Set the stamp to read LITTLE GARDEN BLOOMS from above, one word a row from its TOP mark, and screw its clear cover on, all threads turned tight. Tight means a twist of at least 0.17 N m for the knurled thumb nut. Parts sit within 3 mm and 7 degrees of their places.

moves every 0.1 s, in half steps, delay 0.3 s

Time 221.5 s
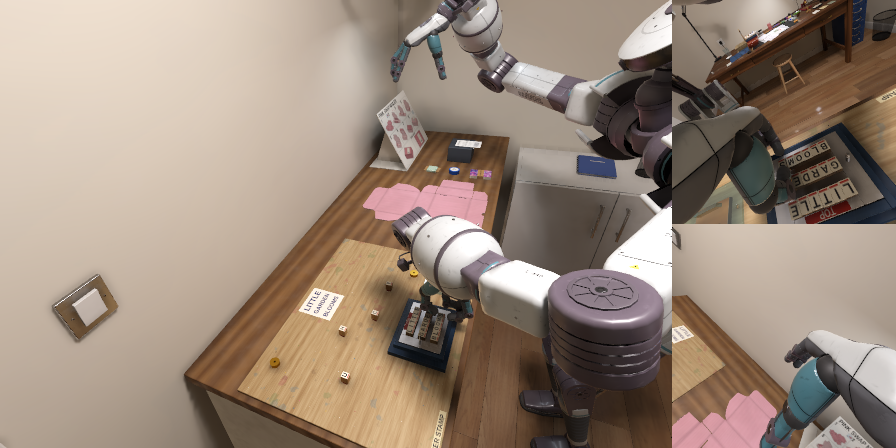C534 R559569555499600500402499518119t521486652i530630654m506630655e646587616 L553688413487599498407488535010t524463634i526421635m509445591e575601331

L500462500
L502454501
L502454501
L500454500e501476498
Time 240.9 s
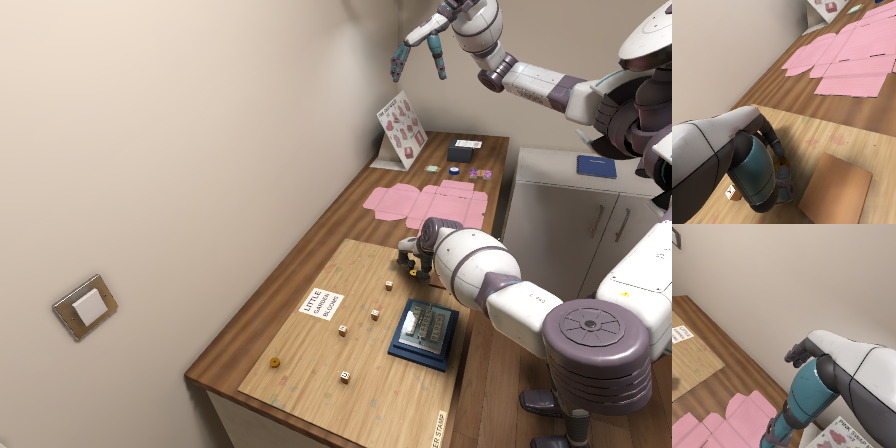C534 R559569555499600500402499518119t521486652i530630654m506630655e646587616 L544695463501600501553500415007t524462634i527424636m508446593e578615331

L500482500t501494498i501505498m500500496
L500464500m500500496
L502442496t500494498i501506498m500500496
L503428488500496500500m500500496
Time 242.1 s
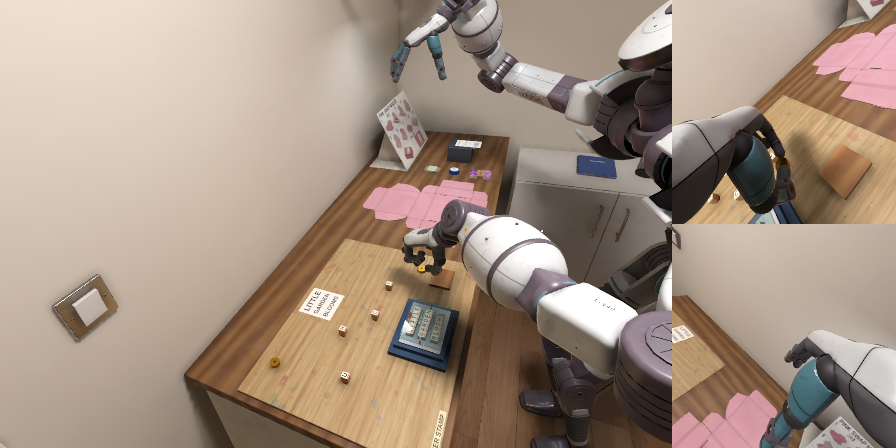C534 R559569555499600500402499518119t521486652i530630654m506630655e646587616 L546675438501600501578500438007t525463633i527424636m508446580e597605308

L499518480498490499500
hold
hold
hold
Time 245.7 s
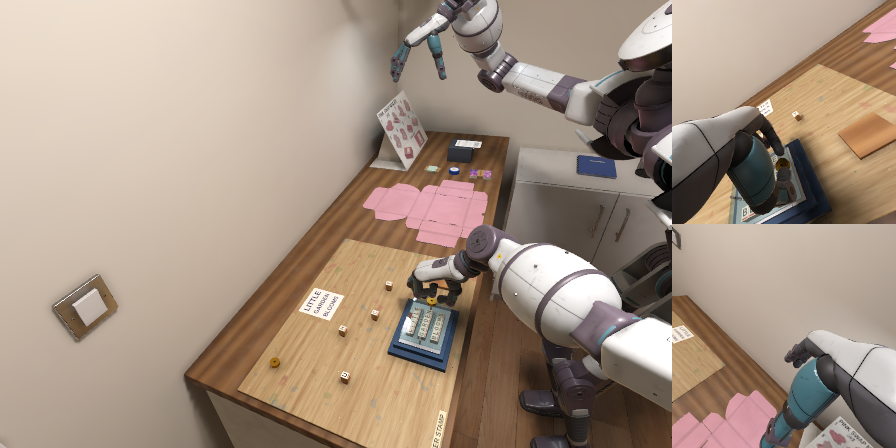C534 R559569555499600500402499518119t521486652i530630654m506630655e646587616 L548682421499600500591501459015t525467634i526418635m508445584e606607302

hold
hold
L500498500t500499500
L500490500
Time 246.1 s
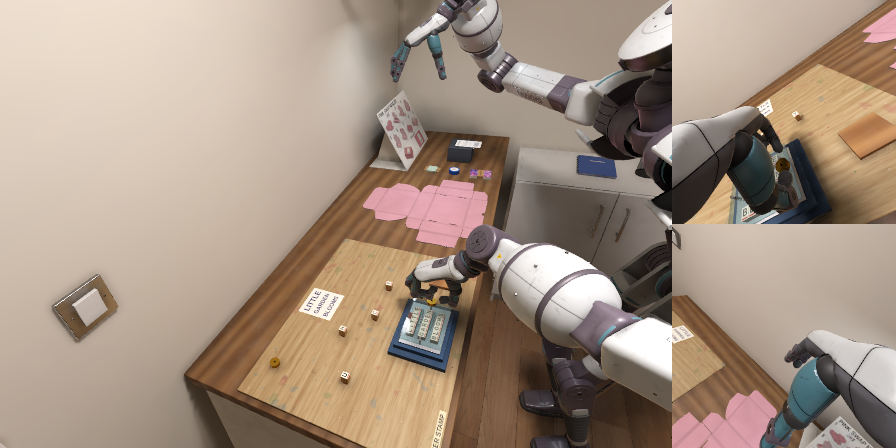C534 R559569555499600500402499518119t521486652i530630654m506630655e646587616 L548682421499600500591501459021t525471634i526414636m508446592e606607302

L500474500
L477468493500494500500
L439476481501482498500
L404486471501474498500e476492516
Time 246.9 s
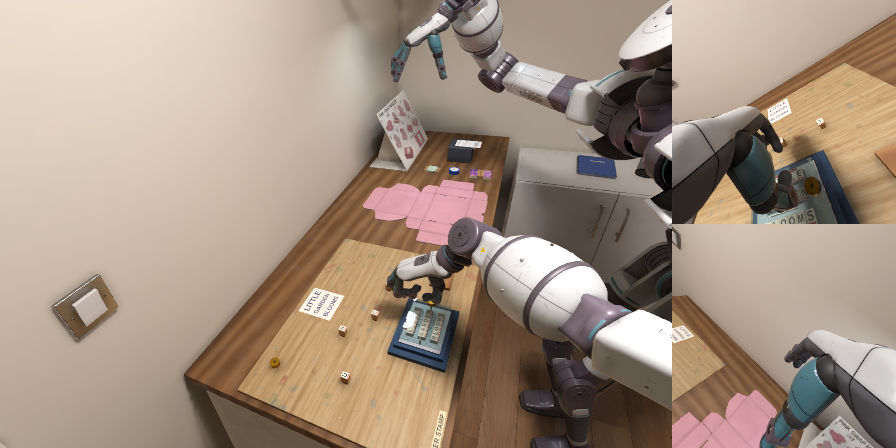C534 R559569555499600500402499518119t521486652i530630654m506630655e646587616 L529676415500600501597500475020t524470634i526414636m508446592e602604304

L379498463499468502500e456504538
L379498463499468502500e455504542
L379500463499468502500e453506546
L379500463498468504500e451506551
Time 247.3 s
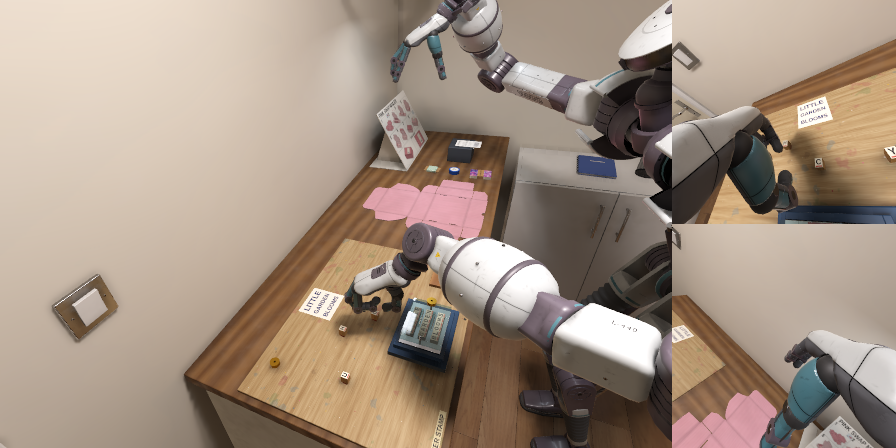C534 R559569555499600500402499518119t521486652i530630654m506630655e646587616 L503676407501600501600499499020t524470634i526414636m508446592e593605312

L379504463497468503500e448506559
L381510464499468502500e445508566
L384518466499468502500e448512569
L396534468498472504500e451520571
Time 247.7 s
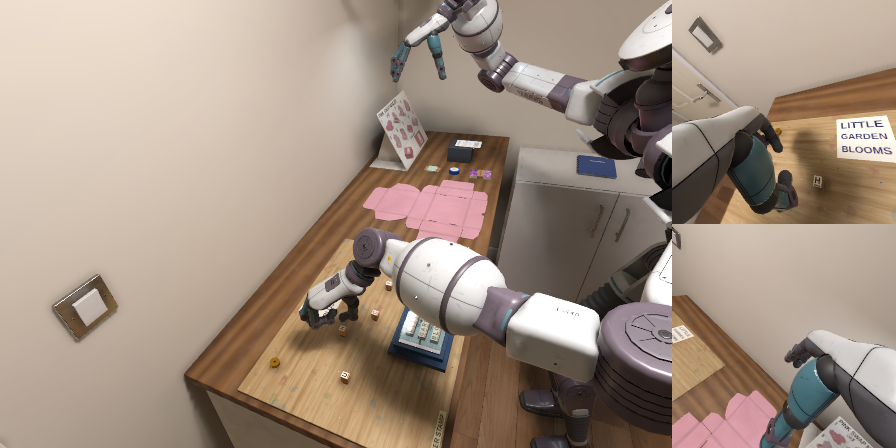C534 R559569555499600500402499518119t521486652i530630654m506630655e646587616 L477676398501600501597499523020t524470634i526414636m508446592e582606323

L409548474498476504500e459526569
L437554481498482504500e468526556
L467548491
L491534496
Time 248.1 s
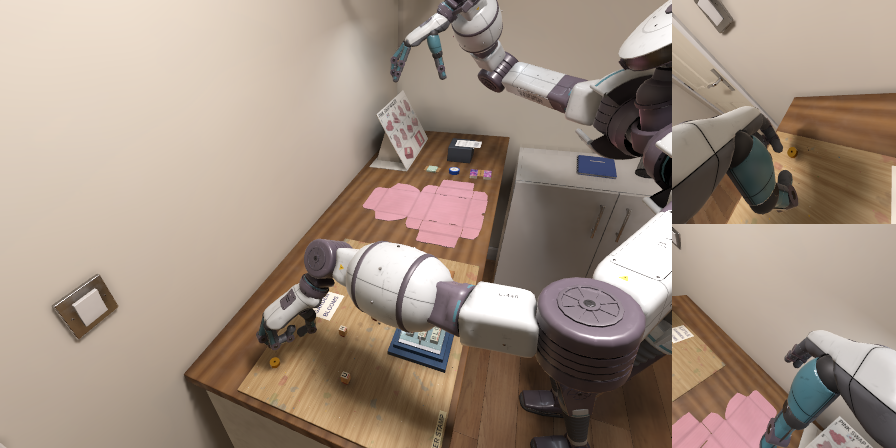C534 R559569555499600500402499518119t521486652i530630654m506630655e646587616 L454683391501600502590498543020t524470634i526414636m508446592e572610338

L499516497
L500502500499500502500
hold
L501502503
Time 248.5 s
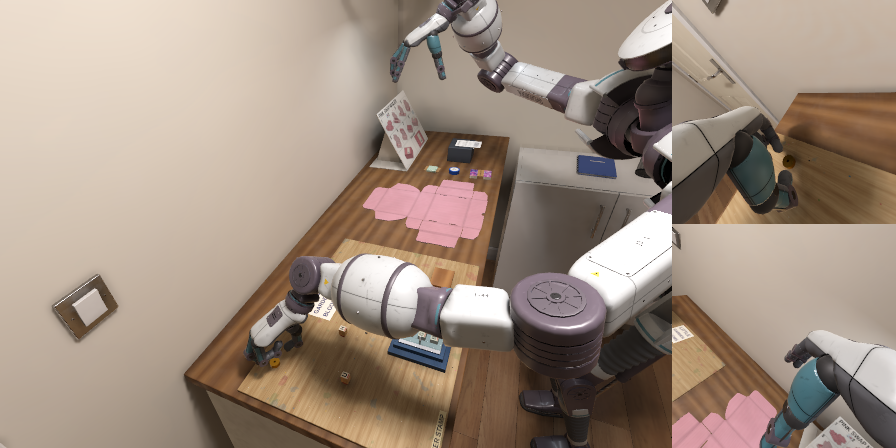C534 R559569555499600500402499518119t521486652i530630654m506630655e646587616 L449690389500600501589499546020t524470634i526414636m508446592e570613343

hold
hold
L500500500
hold
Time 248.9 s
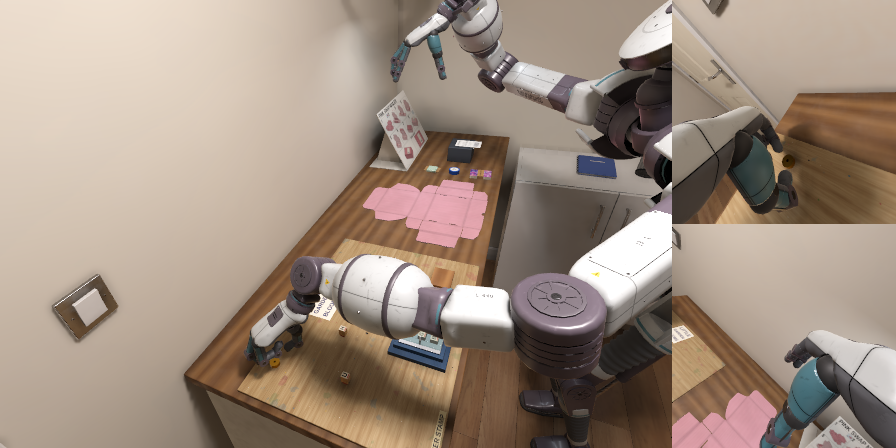C534 R559569555499600500402499518119t521486652i530630654m506630655e646587616 L449690390500600501589500547020t524470634i526414636m508446592e570613343

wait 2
L486516498
L476530496
L482530497
L493518497
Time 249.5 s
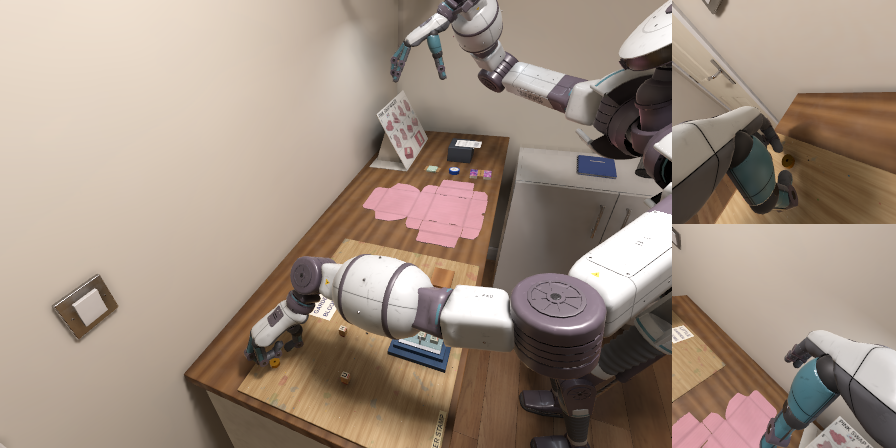C534 R559569555499600500402499518119t521486652i530630654m506630655e646587616 L448691390500600501588500547020t524470634i526414636m508446592e569614344

L500508500
hold
hold
hold
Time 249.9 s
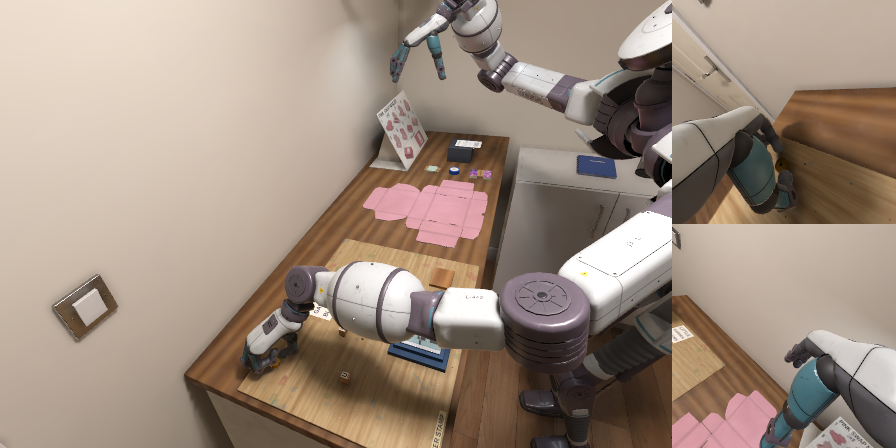C534 R559569555499600500402499518119t521486652i530630654m506630655e646587616 L446696389500600501588499547020t524470634i526414636m508446592e568616346

hold
hold
L498498499
hold
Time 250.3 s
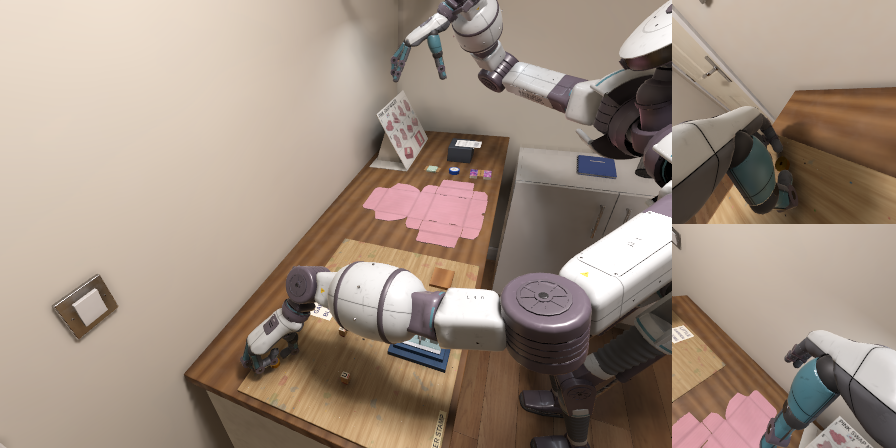C534 R559569555499600500402499518119t521486652i530630654m506630655e646587616 L446696389500600501588500547020t524470634i526414636m508446592e568616346

hold
hold
Lt500499500i500502500
Lt499495500i500505500
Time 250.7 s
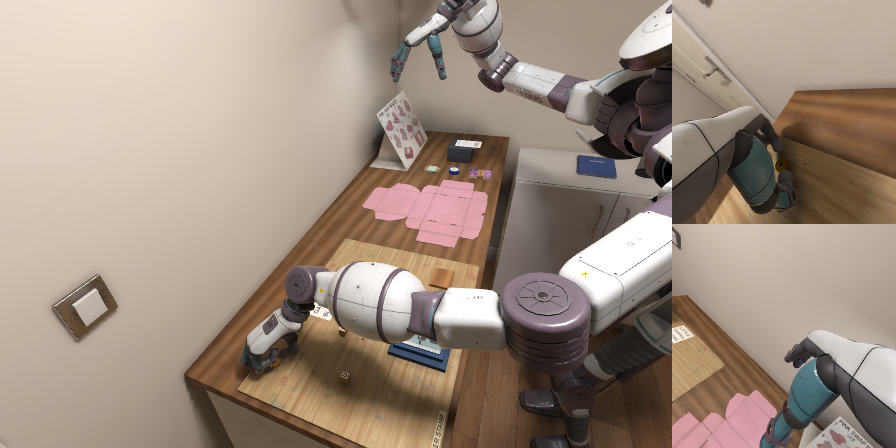C534 R559569555499600500402499518119t521486652i530630654m506630655e646587616 L446696389500600501588500547020t524470634i526414636m508446592e568616347

Li500505500
Lt500496500i501505500
Li501505500
Li501505500
Lt500498500i500505500
Lt500497500i500505500
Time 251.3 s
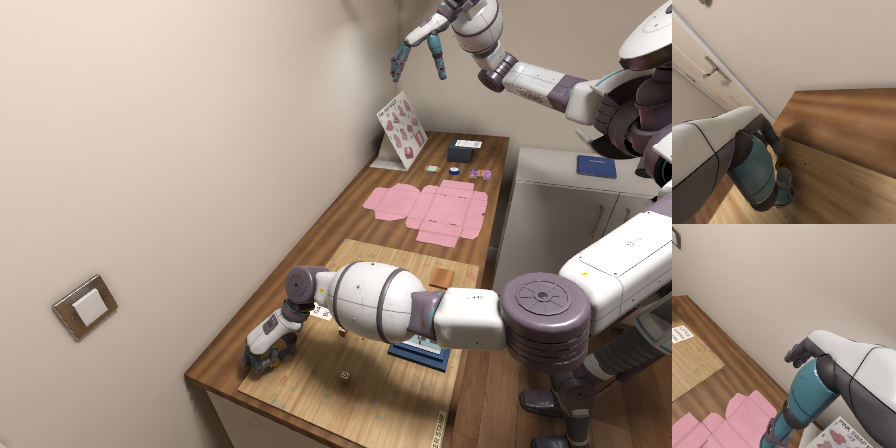C534 R559569555499600500402499518119t521486652i530630654m506630655e646587616 L446696389500600501588500547012t524465634i526420636m508446592e568616347

Lt500496500i500505500
Li501505500
Lt500500499i500502499
Lt501497497i501504497m500500498
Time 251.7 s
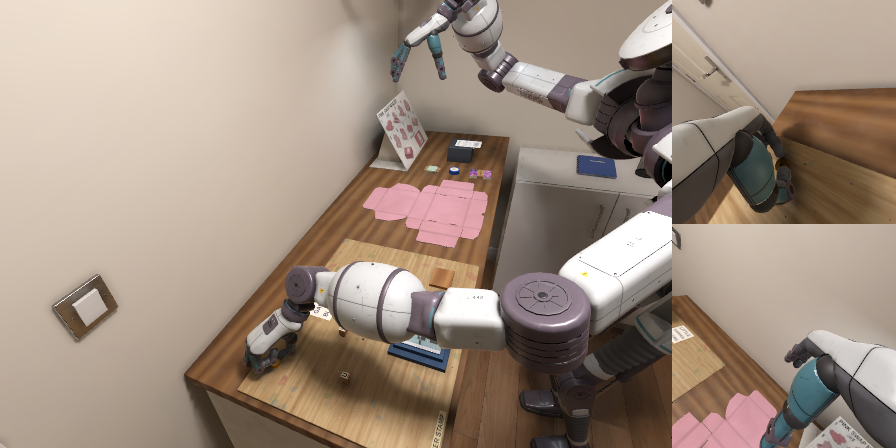C534 R559569555499600500402499518119t521486652i530630654m506630655e646587616 L446696389500600501588500547007t524463634i526425636m508446592e568616347

Lt501495496i501505496m500501496
Lt501494497
L500496500t500493498i501507498m500500496
L500482500m500500496
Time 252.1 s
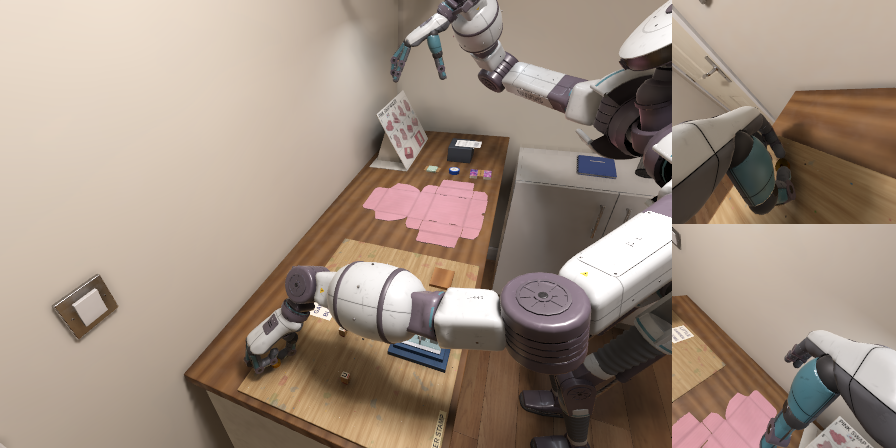C534 R559569555499600500402499518119t521486652i530630654m506630655e646587616 L446696389500600501588500547007t524464633i527426635m508446591e568616347

L503462499m500500496
L509440499500502500500t501493497i501506497m500500496e504468480
L522428500500506500500e512462466
L549428501501514498500m500500496e528466442
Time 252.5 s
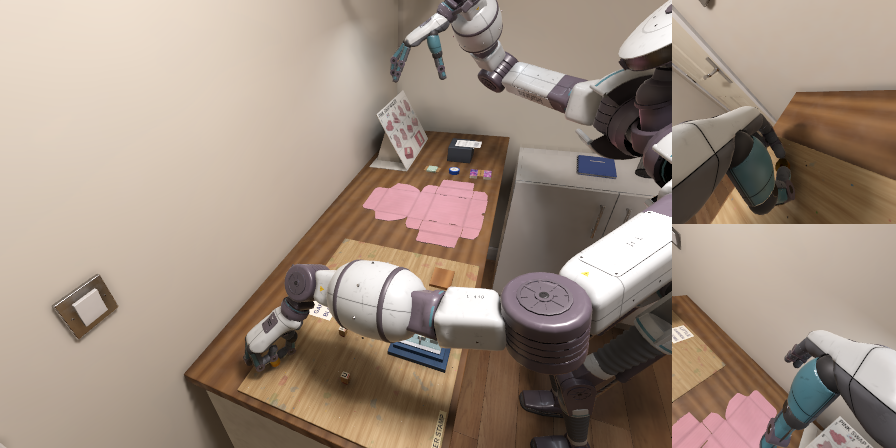C534 R559569555499600500402499518119t521486652i530630654m506630655e646587616 L446692389500600501588500547007t523464634i527426636m509446586e568615345

L578440504501522498500e544470423
L605464502500530500500m500499497e562478407
L624486503501538498500e575488401
L633500503500540496500e579494407
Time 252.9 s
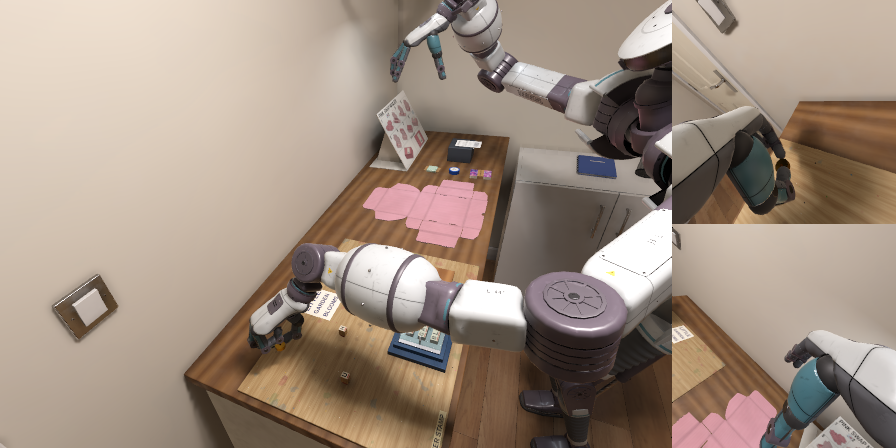C534 R559569555499600500402499518119t521486652i530630654m506630655e646587616 L456677390499600501593500538007t524464634i527426636m509446581e574607334

L632502504502540496500m500499499e583492413
L633504507502540496500e585492420
L634504505502540496500e583488428
L634502505502540496500e586486434
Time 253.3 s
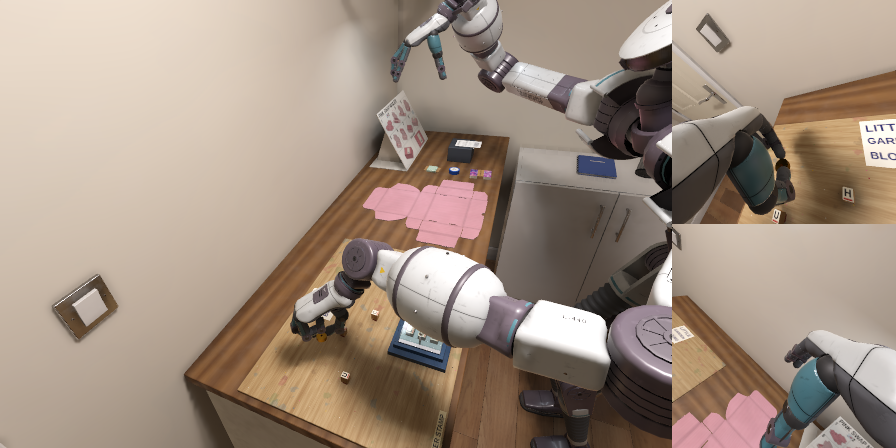C534 R559569555499600500402499518119t521486652i530630654m506630655e646587616 L484675391499600500600501510008t524464634i527426636m509445580e591605313

L634504505502542496500e588488439
L634506505502542496500e587488445
L628510505502538496500e582488454
L595518505502528496500
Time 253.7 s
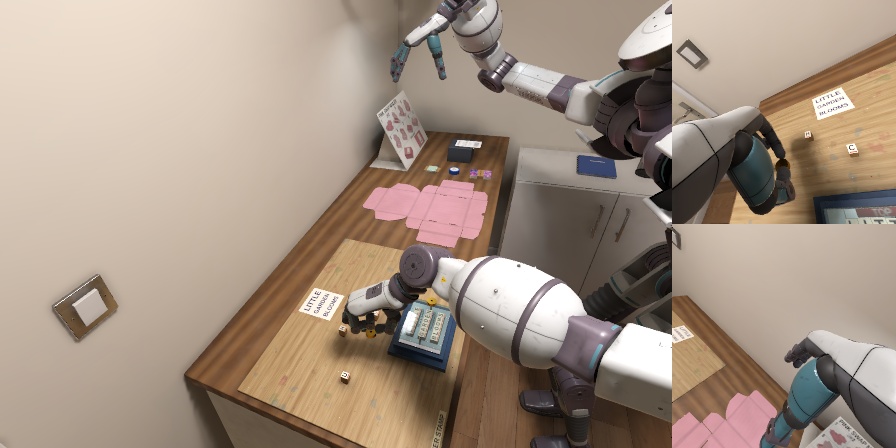C534 R559569555499600500402499518119t521486652i530630654m506630655e646587616 L513675393499600500598501480008t524464634i527426636m509444579e610602299

L559522505502518496500
L527518502
L506508500501504498500
hold
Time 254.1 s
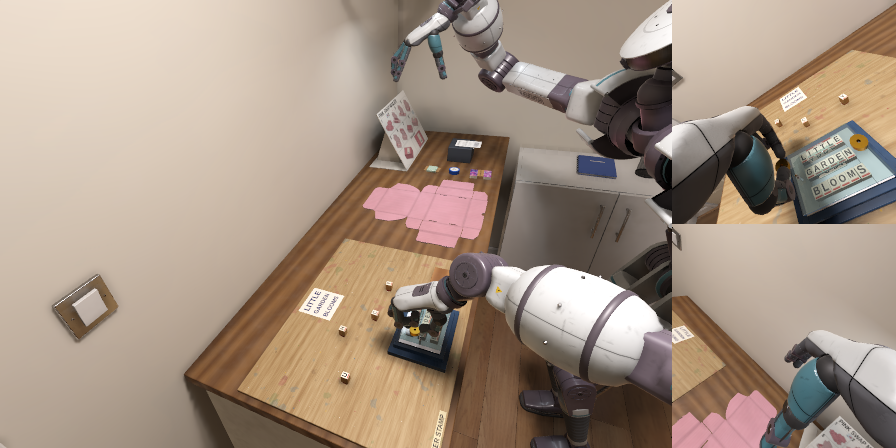C534 R560569555499600500402499518119t521486652i530630654m506630655e646587616 L534678394500600500591500459008t524464634i527426636m509444579e623601292

hold
hold
hold
L500502500501498498500
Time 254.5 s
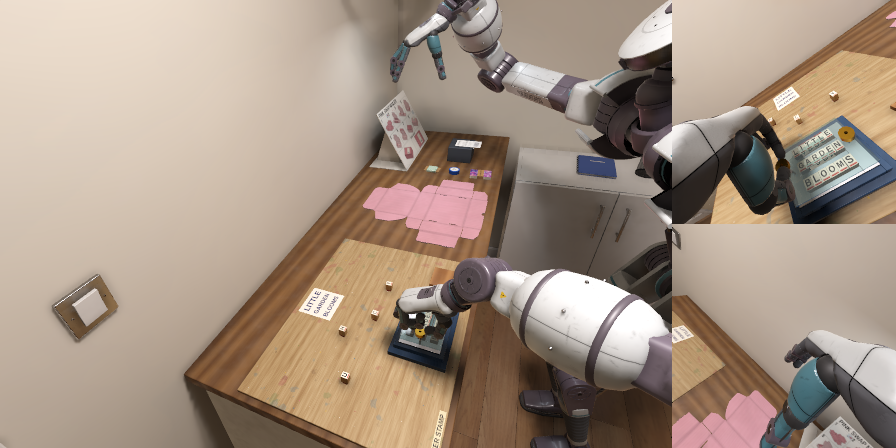C534 R559569555499600500402499518119t521486652i530630654m506630655e646587616 L535679394500600501591500458008t524464634i527426636m509444579e624601292

L499506502503496499500
L501508503
L501508503
hold
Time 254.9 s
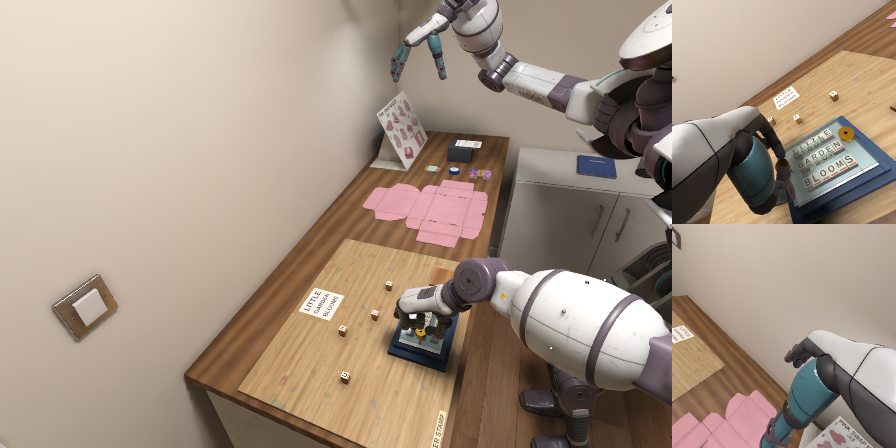C534 R559569555499600500402499518119t521486652i530630654m506630655e646587616 L535679394501600502591500459008t524464634i527426636m509444579e624601292

L498502499
L498502499
L501502498
hold
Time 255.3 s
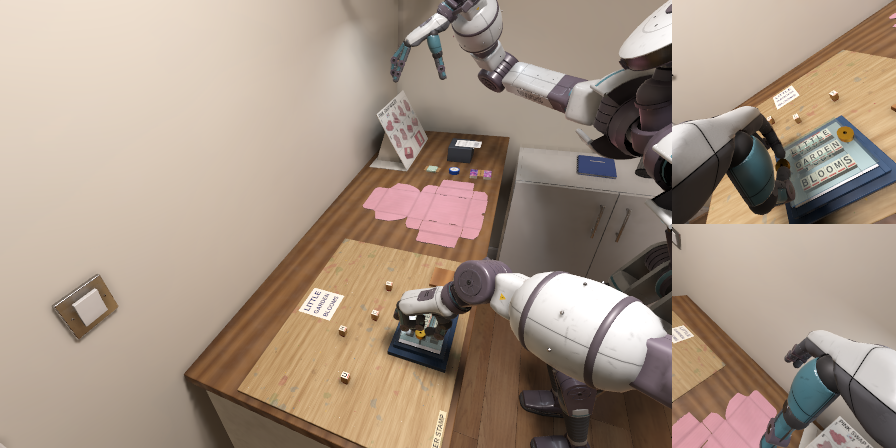C534 R559569555499600500402499518119t521486652i530630654m506630655e646587616 L535680395501600502591500459008t524464634i527426636m509444579e623602292

hold
L502502501
L501502503
L499502502
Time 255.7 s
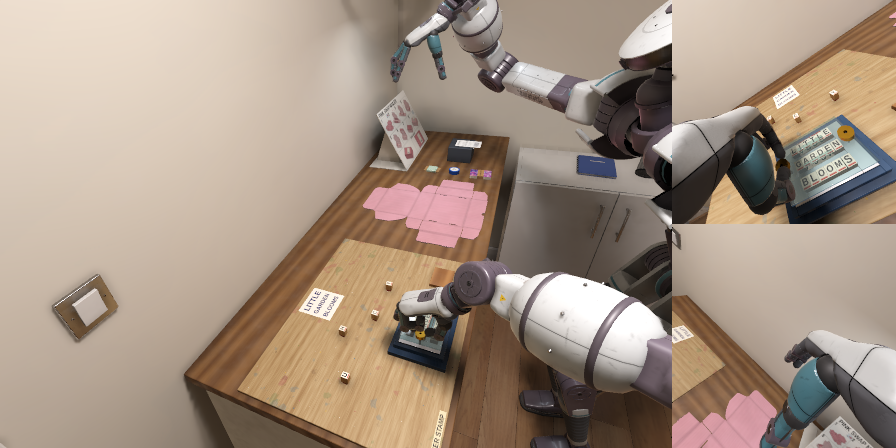C534 R559569555499600500402499518119t521486652i530630654m506630655e646587616 L535680394501600502591500459008t524464634i527426636m509444579e624602292

L498502499
L498504499
L500506500
L500506500t502493497
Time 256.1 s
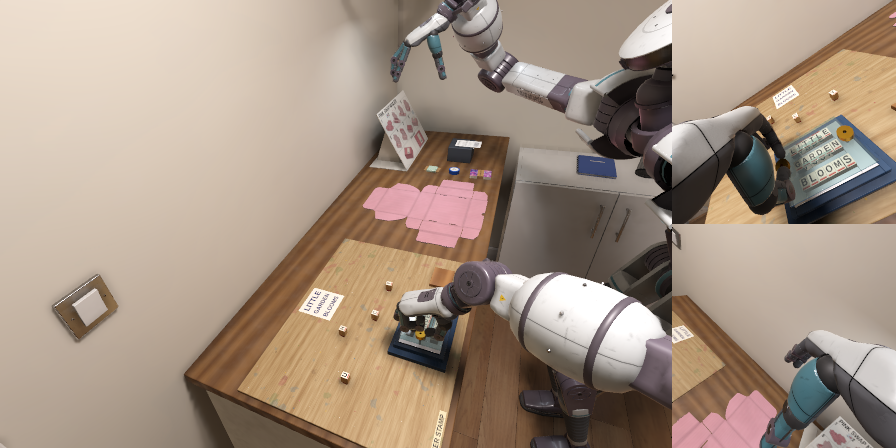C534 R559569555499600500402499518119t521486652i530630654m506630655e646587616 L535681395501600502591500459008t524464634i527426636m509444579e623602292

hold
hold
hold
hold
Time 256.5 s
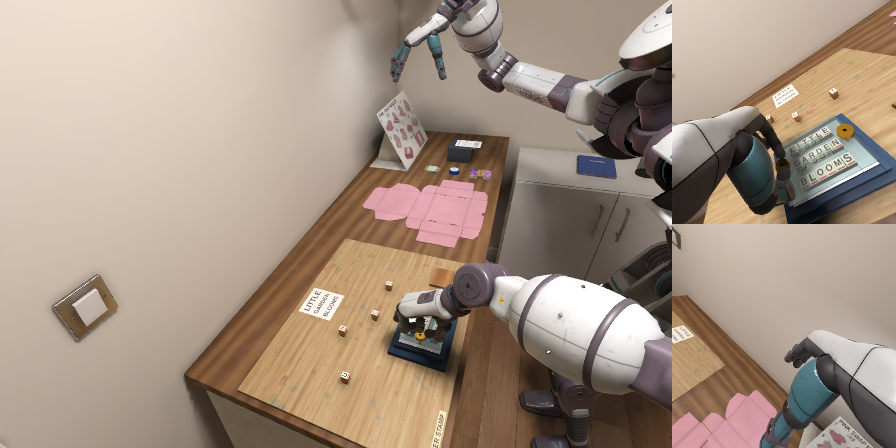C534 R559569555499600500402499518119t521486652i530630654m506630655e646587616 L535682394501600502591500459008t524464634i527426636m509444579e623602292

hold
Lt501496499i501503498
Lt500501500i500501500
Li500499500
hold
Lt500502500i500498500
Lt500503500i499493500m500501506
Lt500506500i499491499m500500507
Lt500508500i499489499m500500507
Lt500506499i499492499m500500507
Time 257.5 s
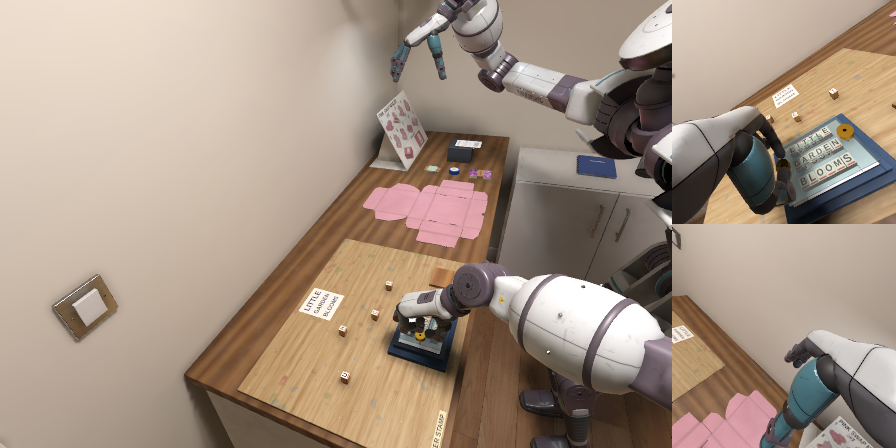C534 R559569555499600500402499518119t521486652i530630654m506630655e646587616 L535682395501600502591500459011t524466634i527424636m509445580e623602292

Lt500502500m500501506
Lt500499500m500501505
Lt500498500m500500503
hold
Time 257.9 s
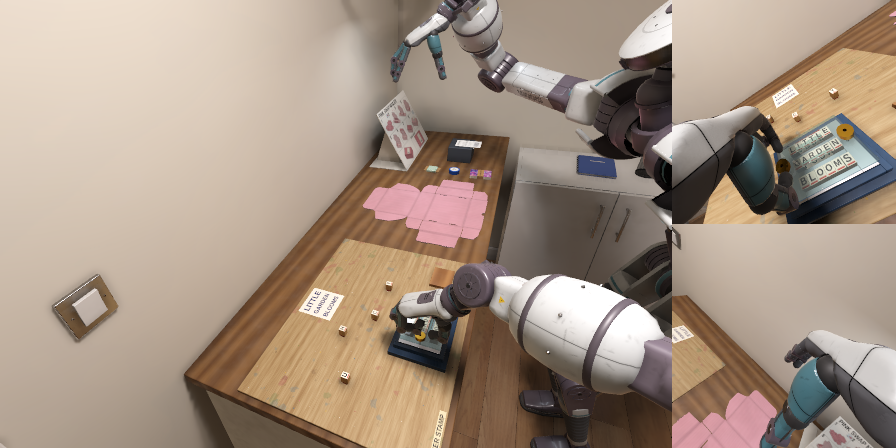C534 R559569555499600500402499518119t521486652i530630654m506630655e646587616 L535682395501600502591500459023t524473633i525413635m509446590e623602292

hold
L500492500
L502482501
L502470501
L501460498
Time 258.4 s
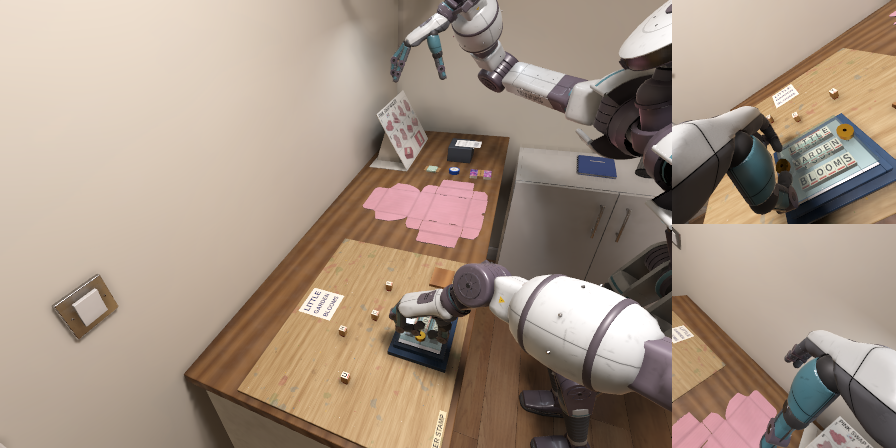C534 R559569555499600500402499518119t521486652i530630654m506630655e646587616 L535681395501600502591500459022t524471633i525412635m508446593e623602292

L502462496
L502480496497502501500
L502496496
hold
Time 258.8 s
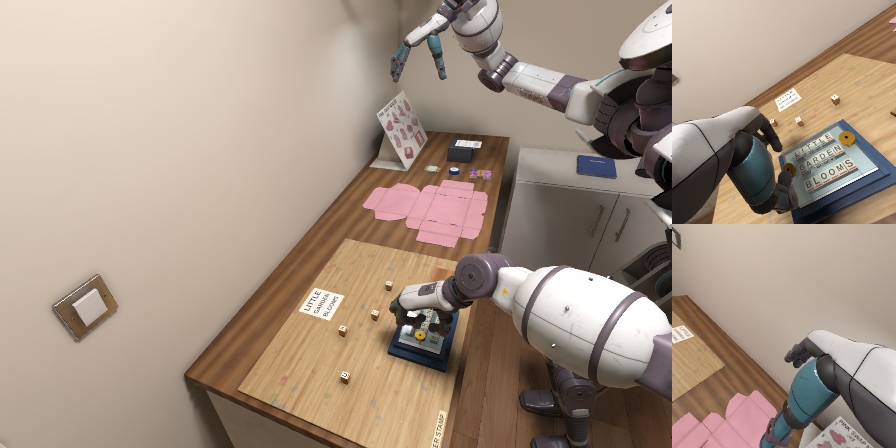C534 R559569555499600500402499518119t521486652i530630654m506630655e646587616 L535674394501600502591500459022t524471633i525412635m508446593e625600291

hold
hold
hold
Lt500502504i499496507
Lt500513515i497483516
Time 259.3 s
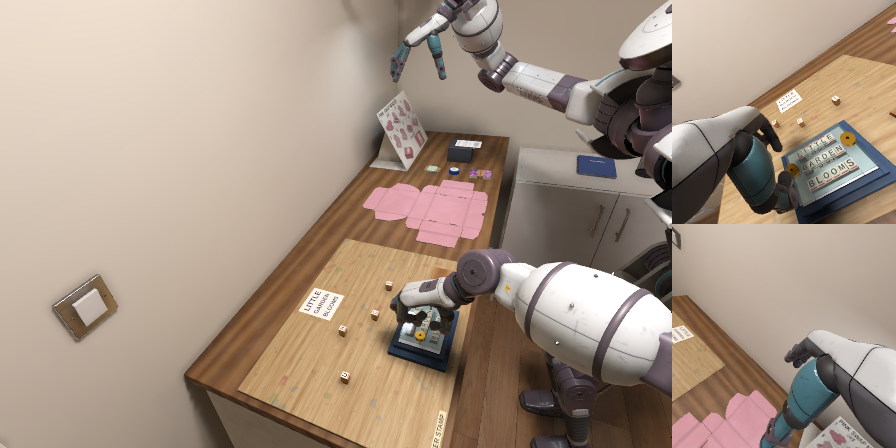C534 R559569555499600500402499518119t521486652i530630654m506630655e646587616 L535673394500600501591500459022t524471633i525412635m508446593e625600291

Lt501527520i496468518
Lt498536514i498468511
Lt498530504i500476501
Lt497517498i501490498
hold
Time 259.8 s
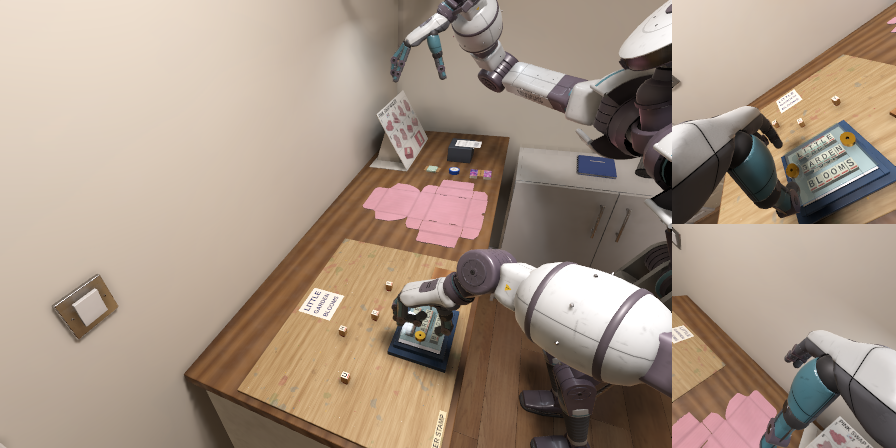C534 R559569555499600500402499518119t521486652i530630654m506630655e646587616 L535673394500600501591500459063t524496653i521381655m508446593e625600291

hold
hold
Lt500501500
hold
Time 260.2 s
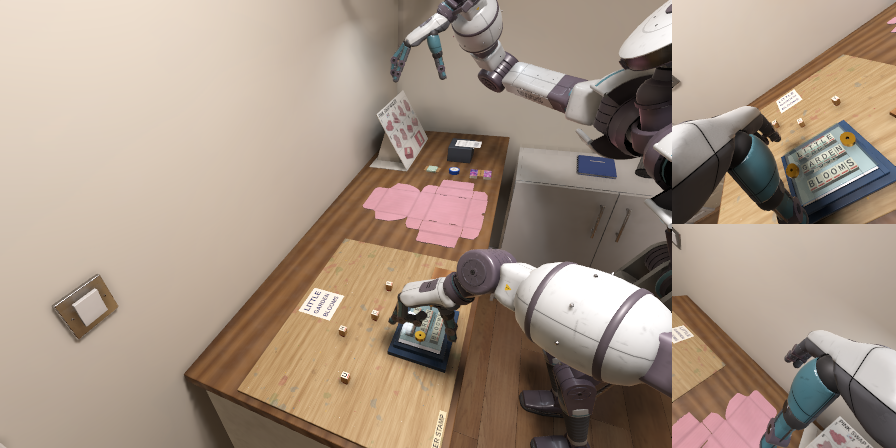C534 R559569555499600500402499518119t521486652i530630654m506630655e646587616 L535673394500600501591500459082t521513651i522375654m508446593e625600291

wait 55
Lt500498501i499500500
Lt500490502i499504500
L500502500t500486501i500508500
L500502500500502500500t500485501i500510500
L500502500t500489500i500510500
L500502500t500490500i500510500
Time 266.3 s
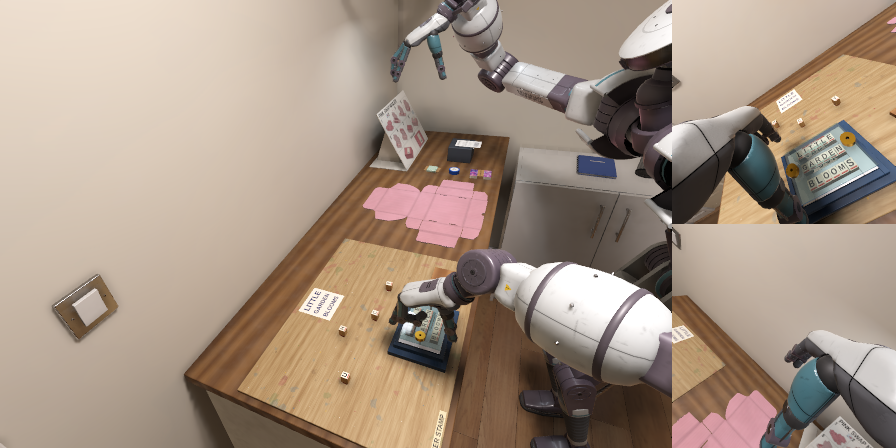C534 R559569555499600500402499518119t521486652i530630654m506630655e646587616 L535673394500600501591500459076t521508653i521378655m508446593e625600291

Lt500489500i500511500
L500504500t500489500i500511500
Lt500489500i500511500
Lt500490500i500511500
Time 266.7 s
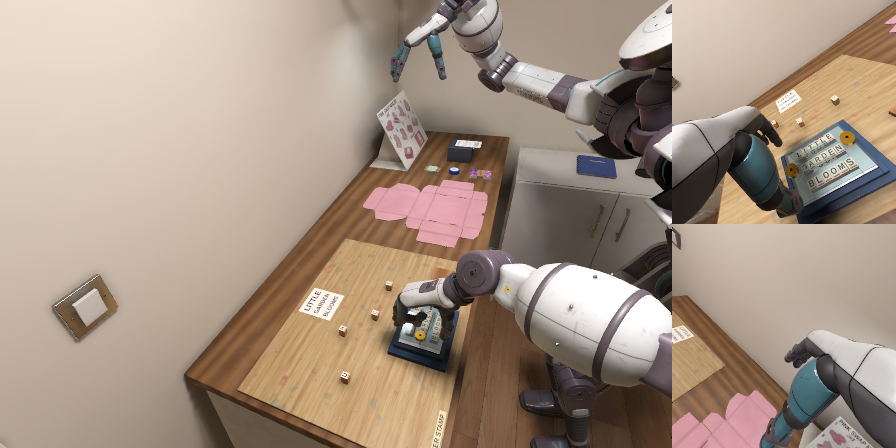C534 R559569555499600500402499518119t521486652i530630654m506630655e646587616 L535674394500600501591500458054t522493653i521391655m508446593e625600291

L500502500t500491500i501511500
Lt500491500i501511500
L502502501t500491500i501505500
L500502500t500492500i500505500
